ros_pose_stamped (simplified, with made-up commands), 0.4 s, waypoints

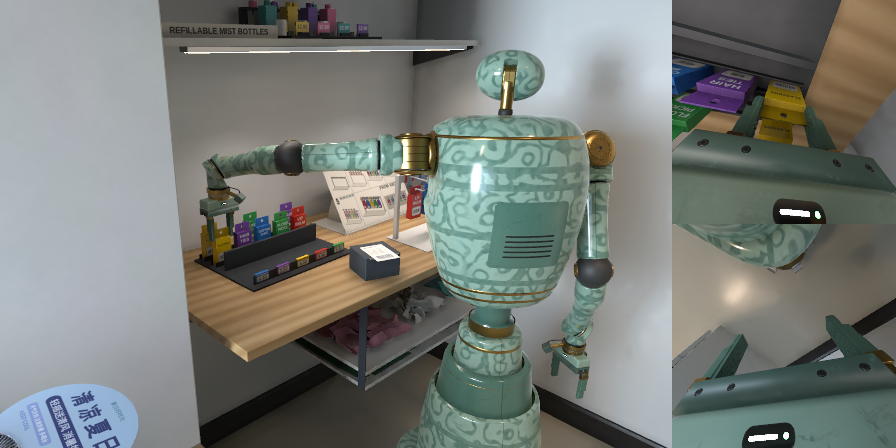R 87 -311 468, 0 0 -100, 98 18 0, 110. L 291 773 924, 0 1 -100, -66 75 0, 55. Base. Camera -1273 557 1500, 94 -8 -33, -9 -100 1
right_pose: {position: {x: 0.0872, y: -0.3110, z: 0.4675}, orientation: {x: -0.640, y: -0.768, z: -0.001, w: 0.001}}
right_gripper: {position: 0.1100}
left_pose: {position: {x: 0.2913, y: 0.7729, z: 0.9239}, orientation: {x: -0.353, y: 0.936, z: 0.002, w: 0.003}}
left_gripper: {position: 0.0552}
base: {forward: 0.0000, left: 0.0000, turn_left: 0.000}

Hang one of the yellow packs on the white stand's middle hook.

right_pose: {position: {x: 0.0873, y: -0.3111, z: 0.4674}, orientation: {x: -0.640, y: -0.768, z: -0.001, w: 0.001}}
left_pose: {position: {x: 0.2915, y: 0.7722, z: 0.9348}, orientation: {x: -0.353, y: 0.936, z: 0.003, w: 0.003}}
left_gripper: {position: 0.0447}
base: {forward: -0.0001, left: 0.0001, turn_left: 0.000}
